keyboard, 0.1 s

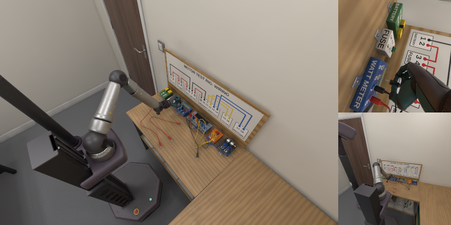R 35 959 802, 88 47 1, -1 0 100, 2, tips 18 34 106, 19 57 108, 6 45 63, -10 43 56, -22 41 51. Base. Camera 1862, -6 80 60, 100 7 0

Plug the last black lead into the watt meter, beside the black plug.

> x2
